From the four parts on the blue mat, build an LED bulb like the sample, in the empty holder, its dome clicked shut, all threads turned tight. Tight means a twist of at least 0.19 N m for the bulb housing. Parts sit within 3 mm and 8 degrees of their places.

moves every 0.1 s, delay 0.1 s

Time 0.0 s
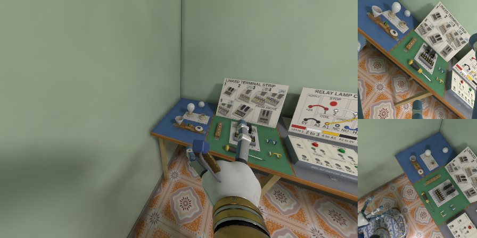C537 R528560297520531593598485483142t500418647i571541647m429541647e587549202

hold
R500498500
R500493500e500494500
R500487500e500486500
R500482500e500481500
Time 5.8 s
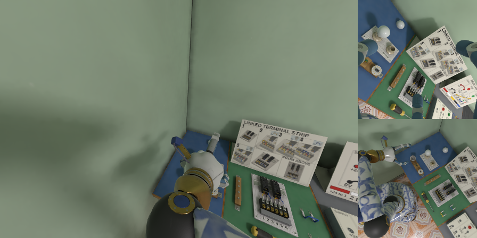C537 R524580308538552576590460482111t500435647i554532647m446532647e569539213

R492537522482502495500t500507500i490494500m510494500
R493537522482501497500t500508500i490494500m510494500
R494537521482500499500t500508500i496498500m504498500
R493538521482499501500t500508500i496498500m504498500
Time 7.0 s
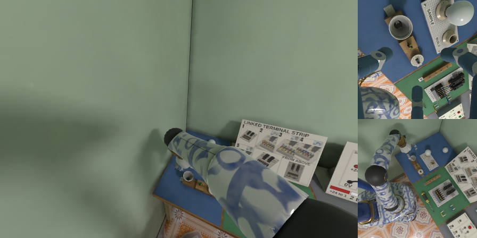C537 R516631332526595519593470522074t500454647i539522646m461522647e533541251

R498526507491496511500e526508532
R500525507490497513500e534511534
R500524506491497514500e535513532
R500518504493497511500e528511524
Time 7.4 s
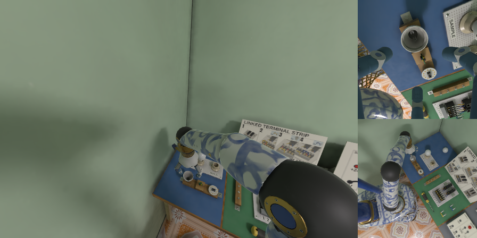C537 R514643334509599505595490530076t500454647i540523647m460523647e542545265

R500510502496498507500e518507514
R499505501
hold
hold
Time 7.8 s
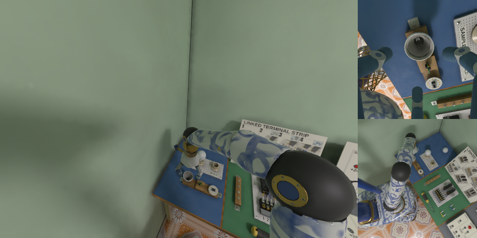C537 R514648335500600500595500532076t500454647i540523647m460523647e550548272

hold
hold
R501500500500499501500
R500503500500495501500e506502503
R500507501500488500500e511506508
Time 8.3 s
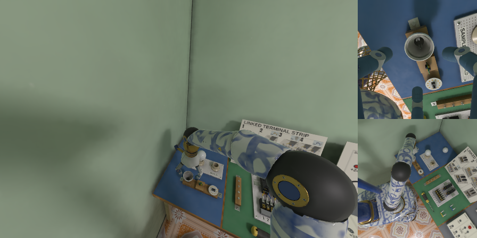C537 R514648335499600500594500534076t500454647i540523647m460523647e550548272

R499513502500477500500e519512516
R499518502500468500500e528519522
R500519503500462500500e527521522
R500517503500460501500
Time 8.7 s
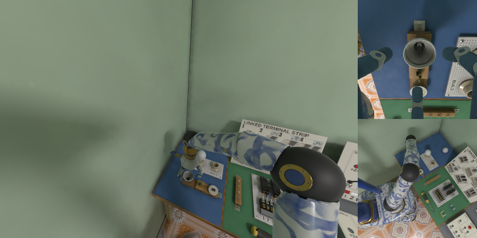C537 R514654336500600500574500567076t500454647i540523647m460523647e558553279

R499516501500459501500
R499513501500460501500
R500511500500464500500
R500510500500470500500
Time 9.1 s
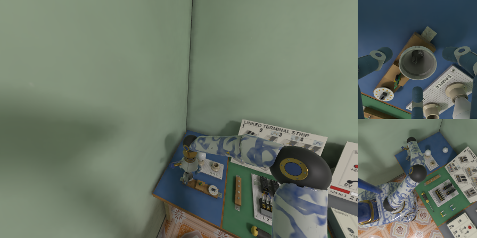C537 R514661337499600500522500598076t500454647i540523647m460523647e566561286

R500507500500479500500
R500504500500487500500
hold
hold
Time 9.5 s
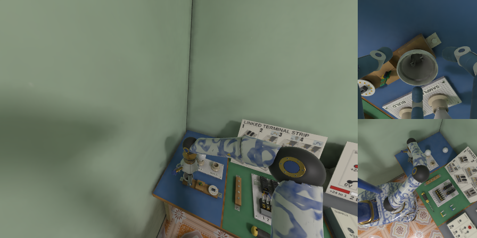C537 R514663337500600500494500600076t500454647i540523647m460523647e568565289

R500500500500500500500
hold
Rt500503500i498499500m502499500
Rt500509500i493496500m507496500
R500500500500501500500t500512500i490494500m510494500
Rt500508500i493496500m507496500
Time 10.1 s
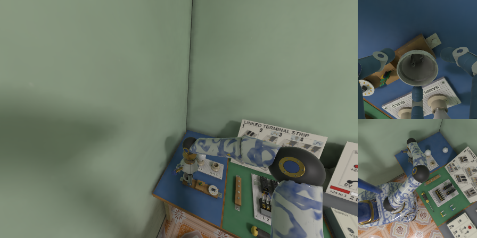C537 R514663337500600500494500600067t500460647i536521647m464521647e568565289

Rt500512497i484491496m516491496
Rt500502500i498499500m502499500
Rt500506498i493496498m507496498
Rt500520493i476486490m524486490
Rt500531486i463478478m537478478
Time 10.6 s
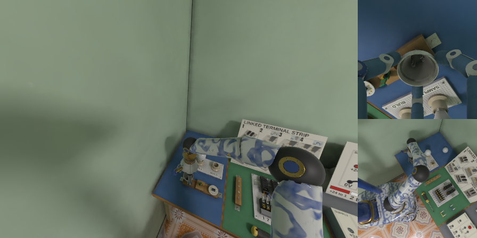C537 R514664337500600500494500600052t500467646i530517646m470517646e568565289

Rt500531486i463478477m537479477
Rt500528488i466480481m533481481
Rt500525490i469482484m530483484
Rt500523491i471483486m528484486
Rt500522491i473484486m526485487
Rt500521492i473484487m525485488
R500499500i474485488
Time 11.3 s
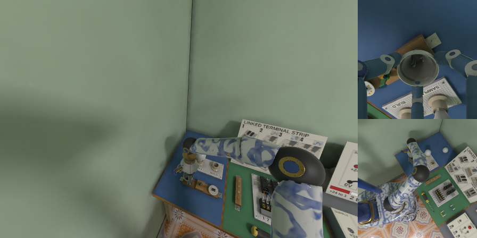C537 R514664337500600500494500600050t500468646i529517646m472516646e568565289

R500495500t500520492
R500489500t500520493m524486489
R501480500i475485489e499490491
R503472501
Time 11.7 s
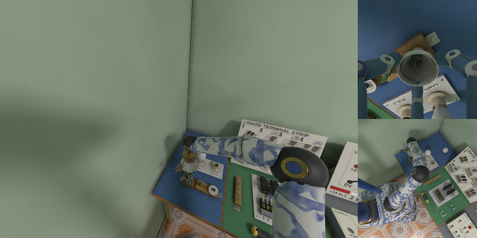C537 R514660337500600500494500600050t500467646i529517646m472516646e568564288

R511471504
R522474509500501500500
R533481514500502500500
R542487519500503500500
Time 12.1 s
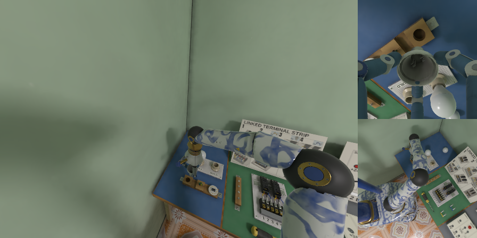C537 R520648340500600500495500600050t500467646i529517646m472516646e571559283

R546493520500503500500
R547495520500503500500i476485489m523487490
R546498520500503500500e515507499
R546502520e513508501
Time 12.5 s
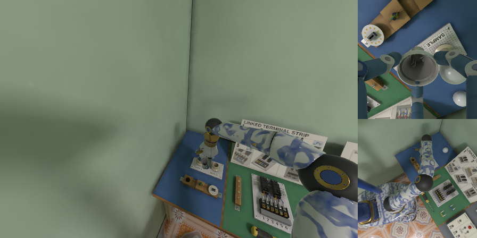C537 R540645349499600500500500600050t500467646i529516646m472516646e579561281

R540505517500502499500e513510503
R532507514e511511504
R523507510501502499500
R513505506
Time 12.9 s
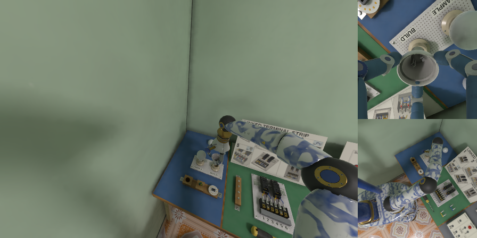C537 R557648356499600500502500600050t500467646i529516646m472516646e585566282

R506502502
R502500500500500500500
R500500500
hold
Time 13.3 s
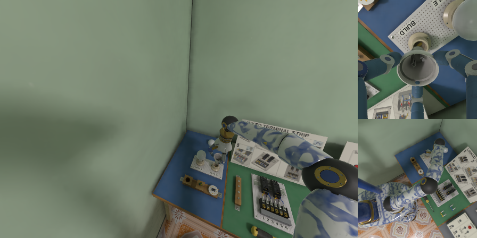C537 R559648357499600500503500600050t500467646i529516646m472516646e586567282

hold
R500502501
R500505502
R500511503
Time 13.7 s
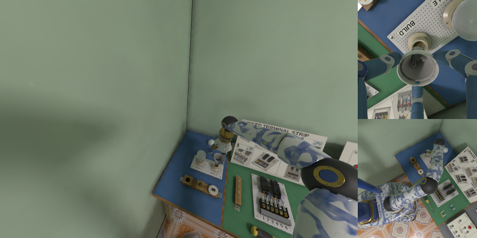C537 R559649358499600500503500600050t500467646i529516646m472516646e586567283

R501515503
R501515503
R500513502
R500510500
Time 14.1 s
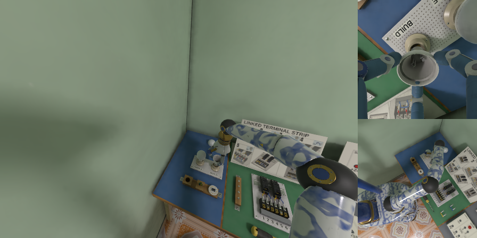C537 R559655359499600500503500600050t500467646i529516646m472516646e587570285

R500508499
R500506500
R500503500
hold
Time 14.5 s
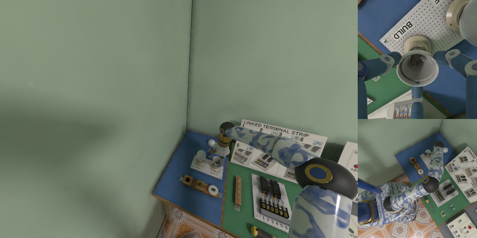C537 R559658359500600500503500600050t500467646i529516646m472516646e587572286

hold
R500501500500522500500t500520493i476486489m522486490
R500502500500544500500
R500502500500552500500e486490500
R500501500500553500500
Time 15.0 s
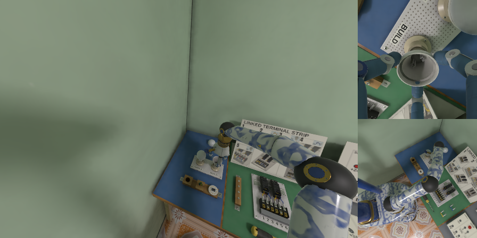C537 R559659359500600501535500594050t500467646i529516646m472516646e586570286

R500501501500553500500
R500502500500553500500
R500501500500553500500e493496500
R500501500500552500500e498499501
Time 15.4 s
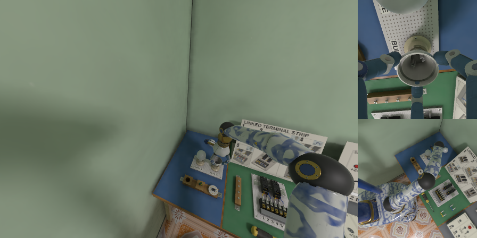C537 R559659359500600501591500541050t500467646i529516646m472516646e580566286

R501502500500553500500e500500501
R501502500500553500500e500501501
R500501500500554500500e500501501
R500501500500553500500
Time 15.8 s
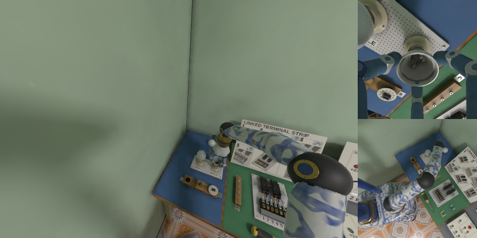C537 R559659359499600501593501464050t500467646i529516646m472516646e579566286

R501502500500553500500e499500501
R501501500499553500500e503503501
R501501500499553500500e500501501
R500502500500553499500e500500501
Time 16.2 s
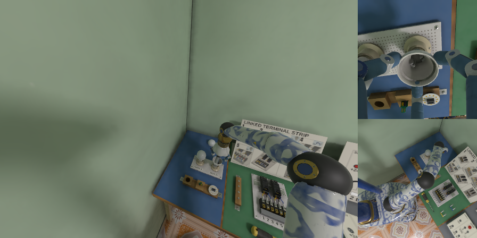C537 R559659359499600501539501408050t500467646i529516646m471516646e579566286

R500502500500552499500e502501500
R501501500500552500500
R501501500499554500500e500501500
R501502500499554500500
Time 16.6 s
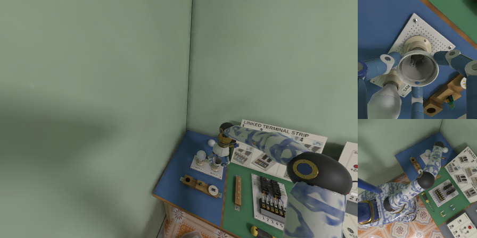C537 R559659359499600501463501407050t500467646i529516646m471516646e578566286

R501502500500553500500e500501500
R500501500500553500500e504502500
R500501500500553500500e501501501
R500502500499552500500e499500501
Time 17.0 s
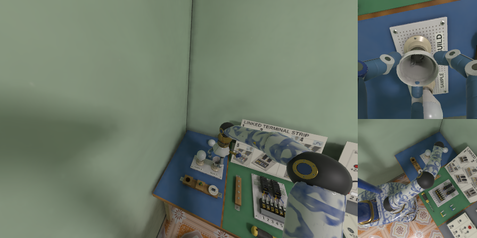C537 R559659359499600501407500463050t500467646i529516646m471516646e579566286

R500502500499552500500e502502501
R500502500500553500500
R500501500500553500500
R500501500499549500500
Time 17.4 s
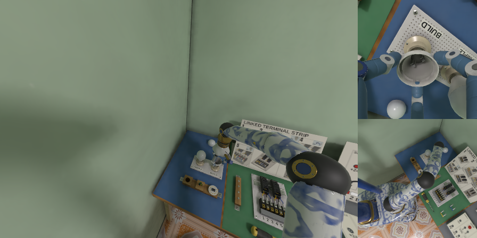C537 R559659359500600501408499540050t500467646i529516646m472516646e578566286

R500501500500531500500
R500501500500512500500
hold
hold
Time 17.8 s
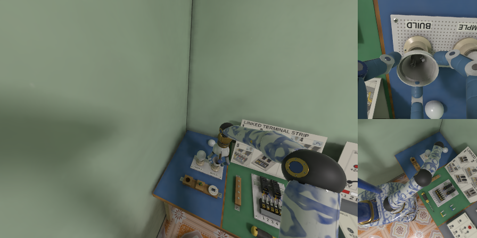C537 R559659359500600501437499577050t500467646i529516646m471516646e575564286

R500500500
hold
hold
hold
R500500500
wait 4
Rt500510497i488493496m511493496
R500501500499499500500t500499500i500500501m500500501
R500501500499497500500i501500500m499500500
R500501500500493500500t500499500i501501500m499501500
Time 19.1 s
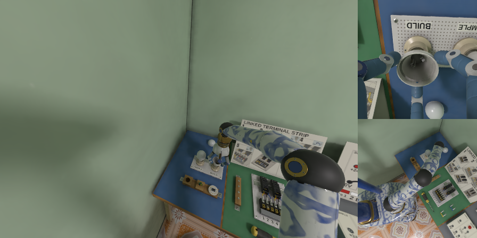C537 R559659359500600500436500577053t500466646i530517647m470517646e574564286

R500501500500476501500t500499500i501501500m499501500
R500501500500458501500t500497500i502501500m498502500
R500500500500451500500t500493500i505503500m495504500
R500499499501448500500t500494500
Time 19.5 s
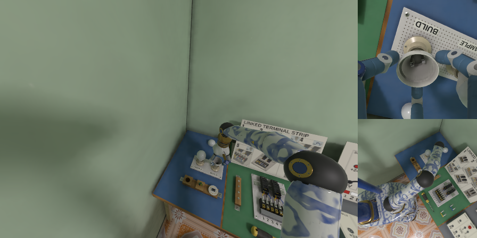C537 R559660359499600500409500541058t500463646i532518647m468518646e577566286

R500500500500449501500
R500500500500448501500
R500500500500449500500
R500500500501449500500
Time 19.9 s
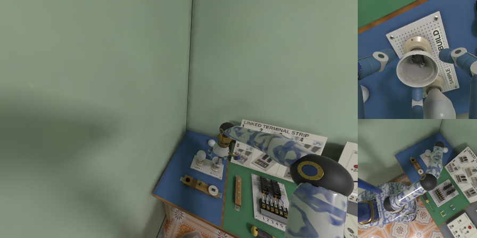C537 R559660359499600500406499465067t500458646i536521647m464521646e583569286

R500500500500448501500
R500500500500448500500
R500500500501449500500
R500500500500448501500
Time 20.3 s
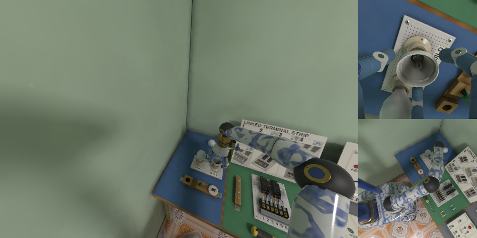C537 R559660359500600500468500405068t500458646i536521647m464521646e589574287

R500500500500449501500
R500500500501449500500
R500499499501448500500
R500500500500448500500
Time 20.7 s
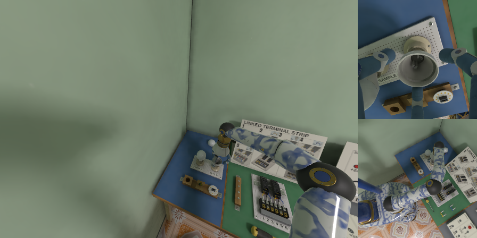C537 R559660359500600500536500407068t500458646i536521647m464521646e593578287

R500500500500449500500
R500500500500449501500e510515502
R500500500500448500500
R500500500500449500500
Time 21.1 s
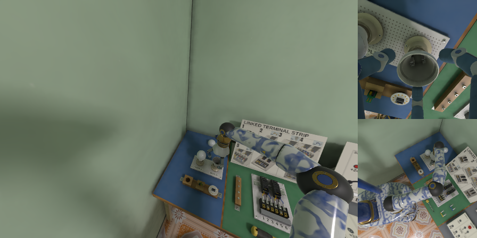C537 R559660359499600500591501459068t500458646i536521647m464521646e597583288

R499500500500448500500
R500500500500449500500
R500499500500448501500
R500500500500449501500
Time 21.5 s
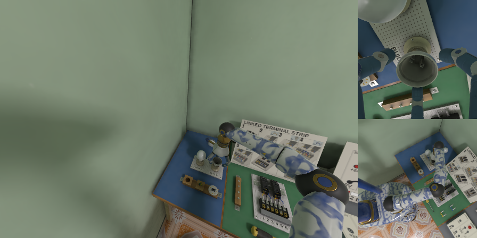C537 R559660359500600500593500536068t500458646i536521647m464521646e599588288

R500500500500449500500
R500500500500449500500e505513502
R500500500500448500500
R501500500500453500500
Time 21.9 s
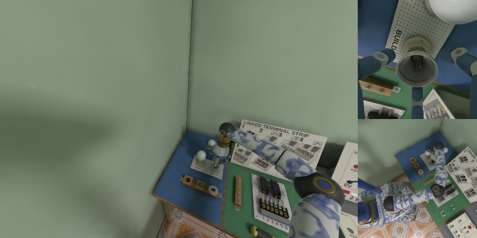C537 R559660359499600500540500592068t500458646i536521647m464521646e601593289

R500500500500470500500
hold
hold
hold
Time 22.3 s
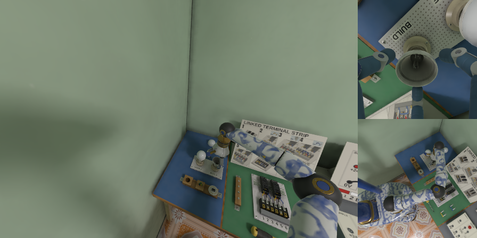C537 R559660359500600500505500600068t500458646i536521647m464521646e602595289

Rt500505500i496498500m504498500
R500499500500501500500
Rt500505500i496497500m504498500
R500500500500502500500t500505500i496497500m504497500
R500500500500506500500t500505500i496497500m504497500
